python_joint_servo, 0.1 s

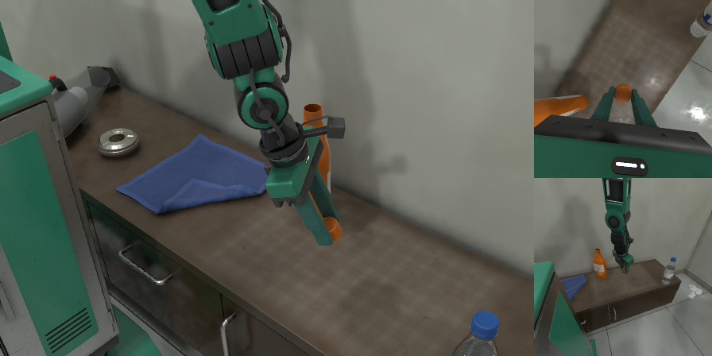R joints -50 64 7 105 6 -9 -152, 632 464 139, 21 28 -94, 42 -89 -18, 38. Camera 1115 -143 797, -58 57 -58, 73 68 -6
arm.servo_j([-0.868, 1.110, 0.120, 1.828, 0.103, -0.162, -2.656])
arm.gripper.move(0.038)

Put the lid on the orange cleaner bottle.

arm.servo_j([-0.886, 1.033, 0.128, 1.995, 0.088, -0.445, -2.665])
arm.gripper.move(0.028)
